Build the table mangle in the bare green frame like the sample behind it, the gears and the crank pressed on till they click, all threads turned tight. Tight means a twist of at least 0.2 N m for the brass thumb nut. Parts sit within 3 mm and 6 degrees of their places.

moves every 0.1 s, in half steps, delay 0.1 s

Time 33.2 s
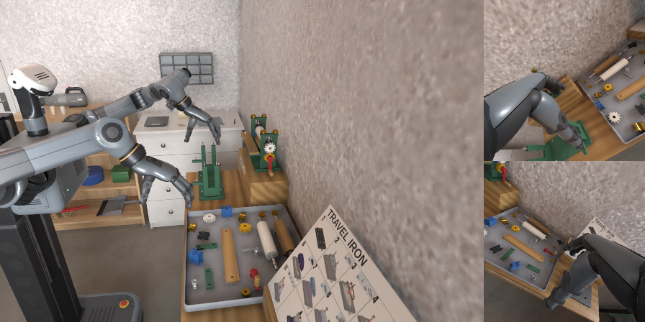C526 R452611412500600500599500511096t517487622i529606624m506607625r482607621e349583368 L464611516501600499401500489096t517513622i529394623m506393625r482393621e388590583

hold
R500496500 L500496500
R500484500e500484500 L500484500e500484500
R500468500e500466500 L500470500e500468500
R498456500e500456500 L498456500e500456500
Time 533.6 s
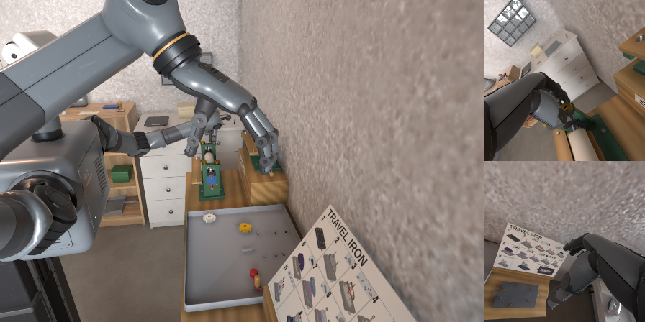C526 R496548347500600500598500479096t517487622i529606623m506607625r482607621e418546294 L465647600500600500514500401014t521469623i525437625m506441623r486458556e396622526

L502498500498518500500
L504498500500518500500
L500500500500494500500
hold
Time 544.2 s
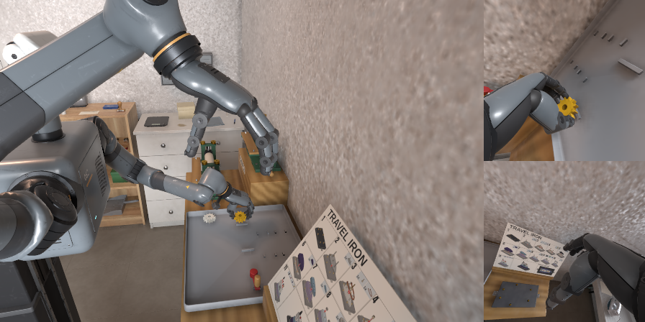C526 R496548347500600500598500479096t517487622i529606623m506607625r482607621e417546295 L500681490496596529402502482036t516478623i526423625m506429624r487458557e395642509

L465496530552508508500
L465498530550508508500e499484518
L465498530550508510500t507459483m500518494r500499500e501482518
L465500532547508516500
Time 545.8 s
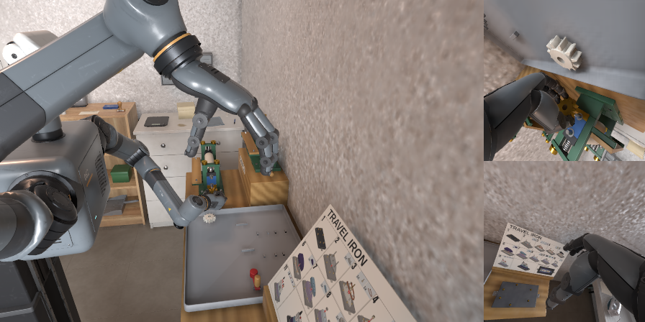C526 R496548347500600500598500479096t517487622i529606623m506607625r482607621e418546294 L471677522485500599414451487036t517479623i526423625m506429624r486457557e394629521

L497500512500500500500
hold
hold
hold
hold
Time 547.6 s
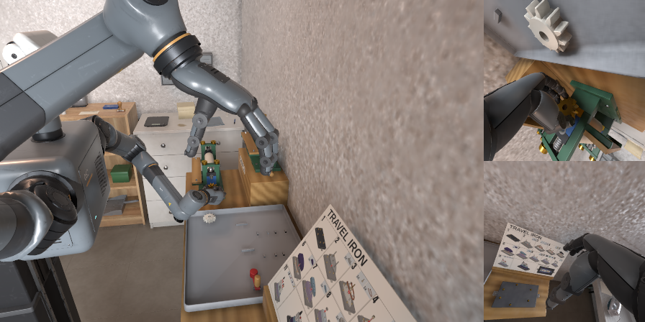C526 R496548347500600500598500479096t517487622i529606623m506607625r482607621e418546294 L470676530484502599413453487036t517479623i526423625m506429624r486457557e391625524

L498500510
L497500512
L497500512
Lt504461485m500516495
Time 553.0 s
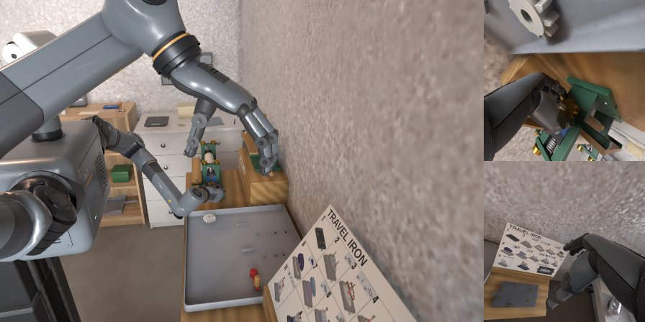C526 R496548347500600500598500479096t517487622i529606623m506607625r482607621e417546294 L469676535485502599413452488037t515480624i526424625m506429623r486457557e389623526

Lt500501500i500498500
Lt500501500i500498500m500498500
Lt500501499i500498500m500497500
Lt501506499i501494499m500493500r500501502
Lt502509500i501493500m500488501r500502505
Lt502508500i500495500m500487501r500503507
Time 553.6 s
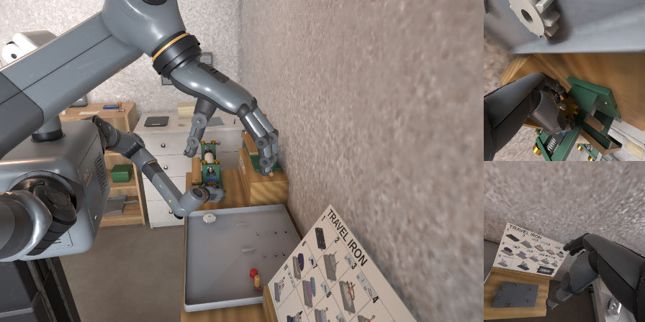C526 R496548346500600500598500479096t517487622i529606623m506607625r482607621e417546294 L469676535484502599413452487045t515484623i527420625m506426623r486457557e389623526

Lt501502500i500499500m500494501r500502506
Li500503500m500501501r500501505
Lt500497501i500504500m500504501r500500503
Lm500504500
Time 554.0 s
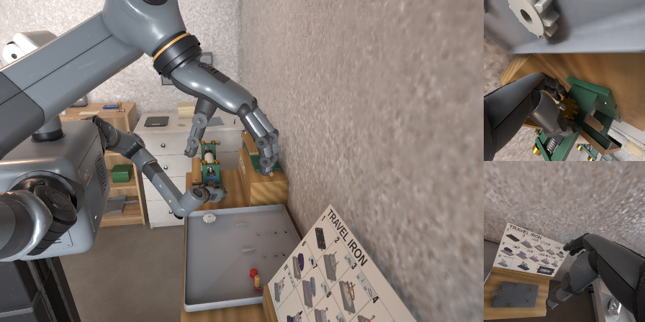C526 R496548347500600500598500479096t517487622i529606623m506607625r482607621e417546294 L469676535484502599413452487058t517490623i527416625m506415624r487460565e389623526

hold
Lt500499500
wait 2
L500500498502498500500
L502500498
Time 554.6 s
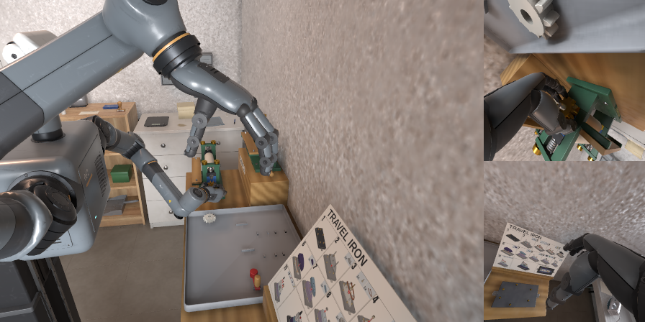C526 R496548347500600500598500479096t517487622i529606623m506607625r482607621e417546294 L469676535484502599413452487052t517487624i527419625m506419625r487460566e389623526

hold
hold
L500500498500500498500
L501498482
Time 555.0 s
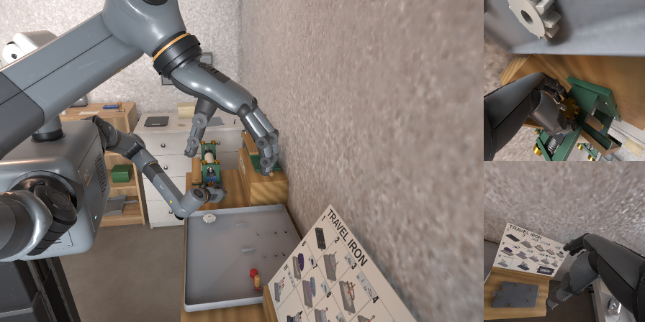C526 R496548347500600500598500479096t517487622i529606623m506607625r482607621e417546294 L469676535483501599413452486052t517487624i527419625m506419625r487460566e390624525

L504498464
L506498446498498498500
L509498440492498494500t500503500i500497500m500497500
L506496450483496483500
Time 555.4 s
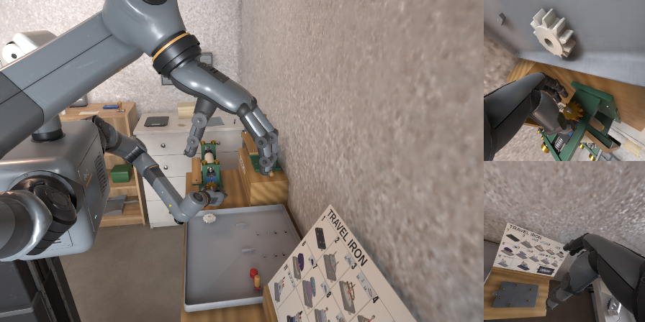C526 R496548347500600500598500479096t517487622i529606623m506607625r482607621e417546294 L470676526483503598413454486052t517487624i527419625m506419625r487460566e392627523

L502496466475492475500
R498500502 L499496474467492469500
L497494476464492464500
L497494476464490462500e472496505
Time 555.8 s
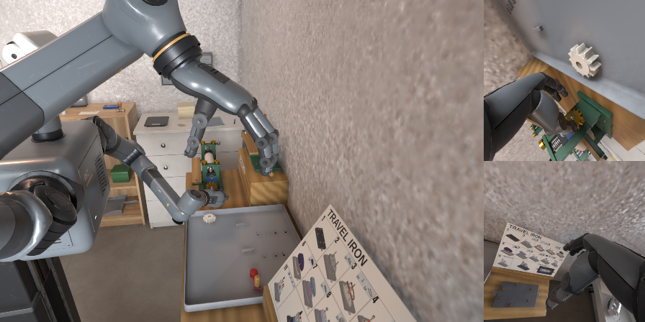C526 R496548347500600500598500479096t517487622i529606623m506607625r482607621e417546294 L471676518481526595405469489057t517490624i527416625m506416624r487460566e390630521

L497494476464490464500
L497494476461490466500
L497494476461490466500
L497494476459488470500
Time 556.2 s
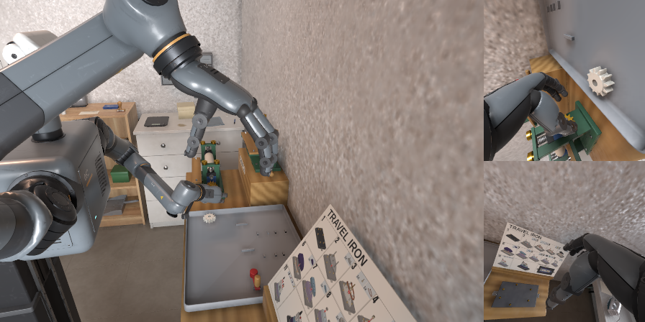C526 R496548347500600500598500479096t517487622i529606623m506607625r482607621e417546294 L470676513485556581401492487057t517490624i527416625m506416624r487460566e383629522

L497496478455488476500
L497496478453490482500
L497496480451490486500e464486504
L497496480449490488500e464484504
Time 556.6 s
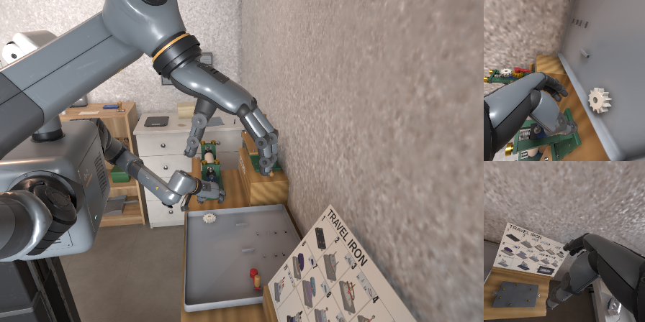C526 R496548347500600500598500479096t517487622i529606623m506607625r482607621e417546294 L470676507491582557402503480057t517490624i527416625m506416624r487460566e375629522

L497496480449490488500e460488500
L497498480450490488500e458490496
L497500482452492488500
L497506484458492490500
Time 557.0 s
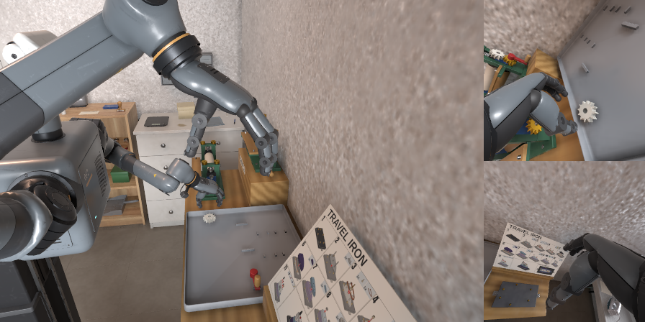C526 R496548347500600500598500479096t517487622i529606623m506607625r482607621e417546294 L470676501496598522404503471058t517490624i527416625m506416624r487460566e366626522

L497514488466494492500
L500522492480496495500
L500528498492498498500
L500520500
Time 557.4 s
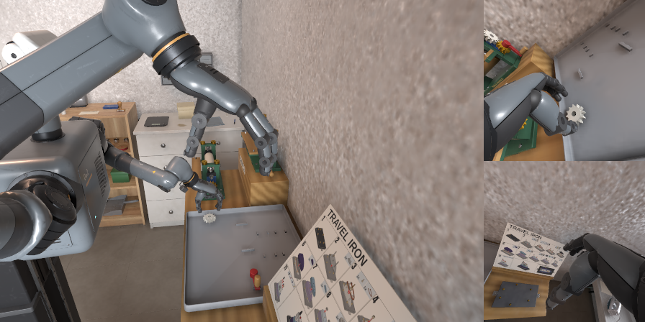C526 R496548347500600500598500479096t517487622i529606623m506607625r482607621e417546294 L469680498501600501406501467058t517490624i527416625m506416624r487460566e360626520

L500508500
hold
hold
hold
L500510502
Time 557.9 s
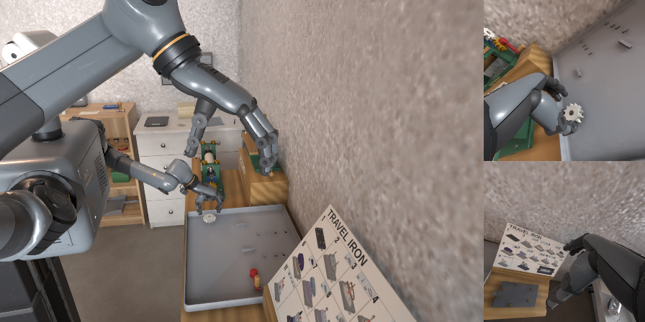C526 R496548347500600500598500479096t517487622i529606623m506607625r482607621e417546294 L469682498501600501406501467058t517490624i527416625m506416624r487460566e360627519

L500520502500500502500
L498528504
L500532504
L500532502
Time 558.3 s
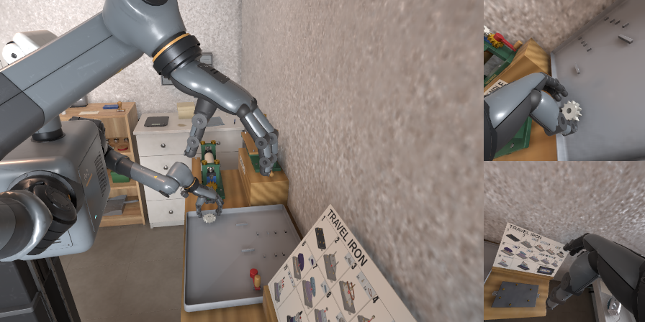C526 R496548347500600500598500479096t517487622i529606623m506607625r482607621e417546294 L469686499500600501406500467058t517490624i527416625m506416624r487460566e360628518

L500522500
L500510500498500500500
L498504500
hold
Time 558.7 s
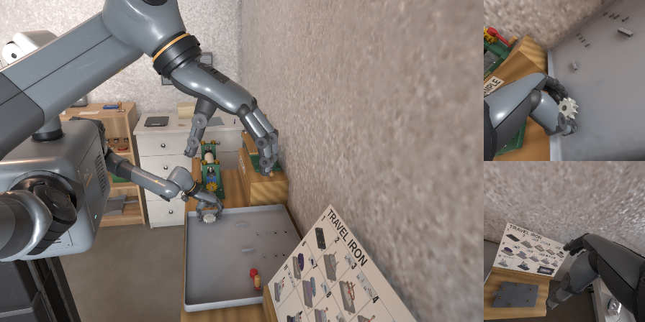C526 R496548347500600500598500479096t517487622i529606623m506607625r482607621e417546294 L469690499500600500406500467058t517490624i527416625m506416624r487460566e360630517

L500500500t500497500i500502500m500503500
Lt500492500i499508500m500508500
Lt500488500i499511500m500512500
Lt500489500i499512500m500512500
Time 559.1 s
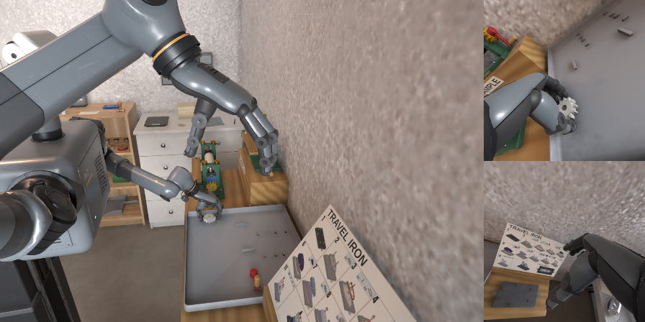C526 R496548347500600500598500479096t517487622i529606623m506607625r482607621e417546294 L469690499500600500406500467048t517485624i526421625m506421625r487460566e360630517

Lt500501500i500504500m500504500
Lt501484497i500507499m500506498r500500499
Lt503465490i499514496m500513495r500500497
Lt505453482i498520494m500519492
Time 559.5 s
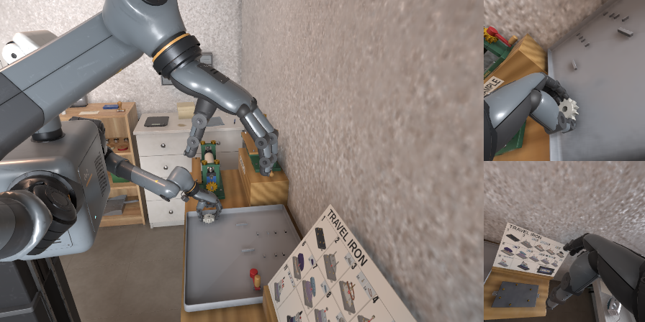C526 R496548347500600500598500479096t517487622i529606623m506607625r482607621e417546294 L469690499500600500406500467042t516483624i526425625m506426625r487460566e360630517

Lt505456483i498521494r500500497
Lt507457482i498528492m500521492r500500497
Li498529492
Lr500500497
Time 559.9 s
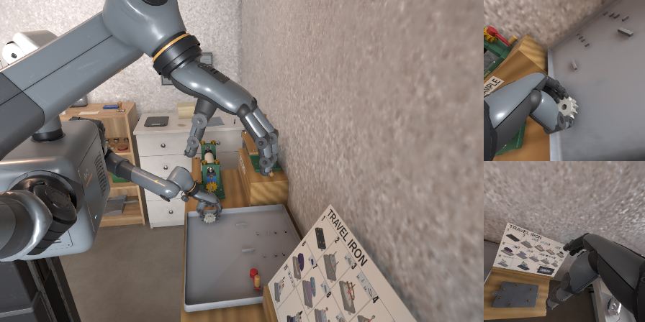C526 R496548347500600500598500479096t517487622i529606623m506607625r482607621e417546294 L469691499500600500406500467036t515478623i526423625m506428624r487460562e360630517

hold
L500498500t507458483m500519493r500499497
L500484500
L500468500502500500500t507460484i498527493m500518494r500499498
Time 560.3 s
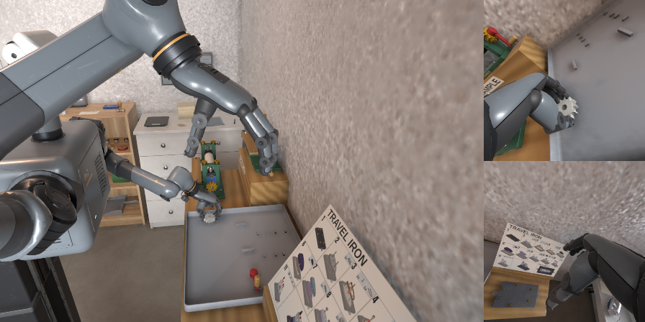C526 R496548347500600500598500479096t517487622i529606623m506607625r482607621e417546294 L469690499500600500406500467036t515479623i526424625m506429624r487459559e360630517

L500460504510500500500t507461485i498526493m500517494r500499499
L502458508520502503500t507462486i498525493m500516494r500499499
L501466512534504504500t506463486r500499499
L503476516546504504500t505463487i498525494m500515495r500499499e532500511
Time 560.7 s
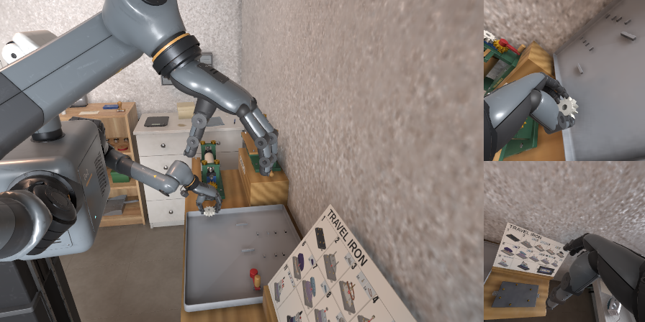C526 R496548347500600500598500479096t517487622i529606623m506607625r482607621e417546294 L469682501499599510405502468037t517479623i526424625m506429624r487458557e361628519

L503482518552506506500
L503482520554506506500
L501484520554506506500
L501484520556506509500t505465488i498524494
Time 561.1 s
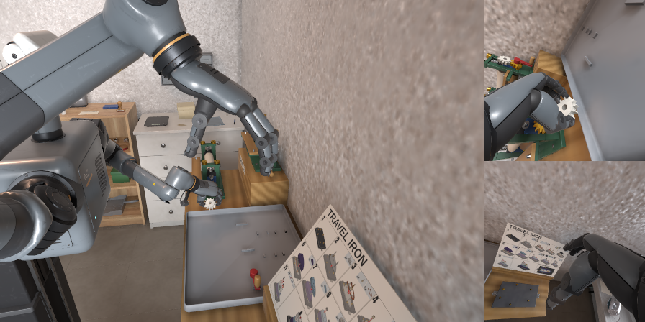C526 R496548347500600500598500479096t517487622i529606623m506607625r482607621e417546294 L470677506496588547404510474037t516479623i526424625m506429624r486457556e368628520

L503486520553506512500
L505486522551506516500
L505486524549506522500t505464487e544500506
L503486524547506526500
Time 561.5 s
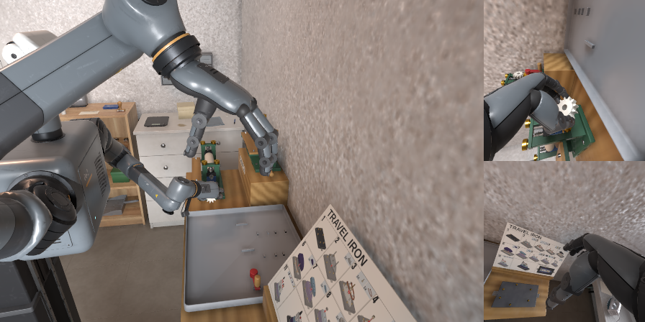C526 R496548347500600500598500479096t517487622i529606623m506607625r482607621e417546294 L470673512491562578402508482037t517479623i526424625m506429624r486457556e376631520

L503486526545506530500t506463486i498525493m500516494
L503488526545506532500
L503488526545504534500
L501488526543504532500t505461485i498526493
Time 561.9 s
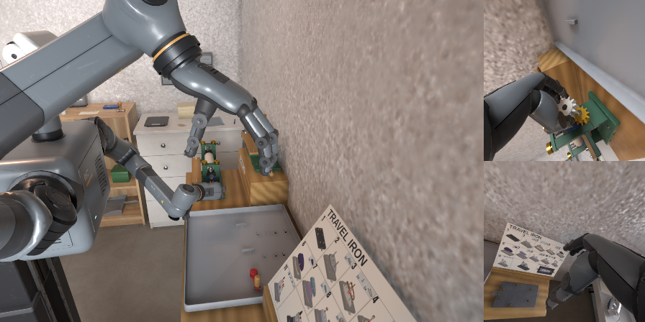C526 R496548347500600500598500479096t517487622i529606623m506607625r482607621e417546294 L471669518485530594401491487037t517479623i526424625m506429624r486457556e384630521

L501488530537504528500
L498490536529504523500
L496494538517502515500
L494498534e495478514
